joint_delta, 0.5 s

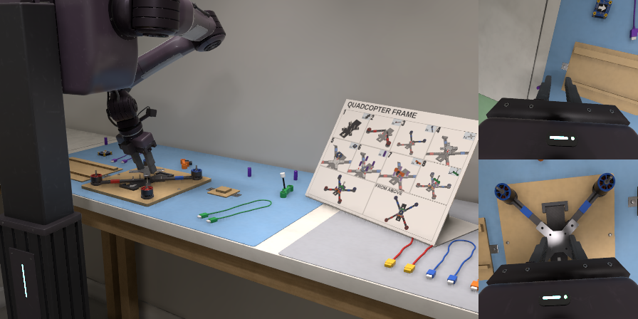R joints 82 -7 -123 107 -75 -35 36, 319 20 56, 37 -6 -93, -14 -99 0, 43. L joints 104 106 -126 127 -60 -36 -77, 339 453 133, 29 25 -92, 4 -97 -25, 27. Torso joints 870. Base. Camera -895 -925 494, 86 44 -26, 46 -89 -1

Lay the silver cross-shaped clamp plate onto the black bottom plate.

R497500497492507499490490 B500500500
